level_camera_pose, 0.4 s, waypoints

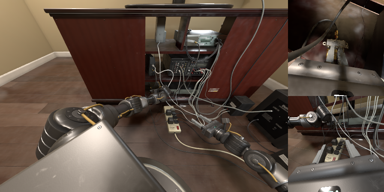R 344 520 369, -43 24 87, 90 0 44, 60. L 104 596 748, -31 61 73, 93 5 35, 12. Head 45 41. Camera 617, 0 66 75, 100 0 0
R586630342457524587590500544060 L526649437469561573593505535012 E500500

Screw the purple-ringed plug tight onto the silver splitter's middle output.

L526650437474562574594499535012 E501500
